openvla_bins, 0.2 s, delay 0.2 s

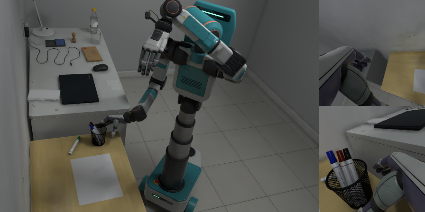R -311 141 1794, -59 80 -13, -75 -47 47, 93, tips 15 -10 122, 21 104 119, 4 105 123, -12 105 119, -28 101 99. L -43 -157 1194, -13 80 58, 43 -48 76, 93, tips 15 10 122, 21 -103 119, 4 -105 123, -13 -106 119, -28 -102 98. Camera 1267, 13 -80 -59

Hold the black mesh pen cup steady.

137 115 129 128 128 128 255 128 128 128 128 128 128 128 128 128 128 128 128 128 128 128 124 131 131 130 127 133 255 128 128 128 128 128 128 128 128 128 128 128 128 128 128 128
